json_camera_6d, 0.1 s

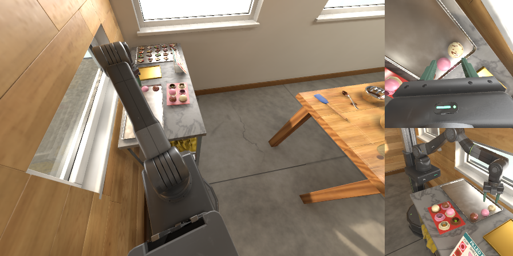R -400 -320 957, 0 57 82, -86 -43 29, 62. Base. Camera 692, 0 -56 -83
{"arm": {"position": [-0.400, -0.320, 0.957], "rotation": [-0.517, 0.705, -0.485, -0.856, -0.426, 0.294], "gripper": 0.062}, "base": [0.000, 0.000, 0.000]}

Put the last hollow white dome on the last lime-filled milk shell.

{"arm": {"position": [-0.423, -0.316, 0.970], "rotation": [-0.487, 0.720, -0.495, -0.873, -0.400, 0.278], "gripper": 0.062}, "base": [0.000, 0.000, 0.000]}
